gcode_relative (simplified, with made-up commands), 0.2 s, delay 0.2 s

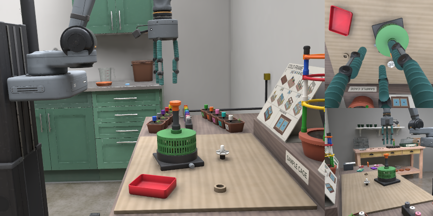R 476 -41 326, 0 0 -100, -68 73 0, 54. Base. Camera 514 -1196 439, -4 98 -18, 100 4 -4

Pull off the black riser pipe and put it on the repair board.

M100 (base) 0.1 5.6 0.0
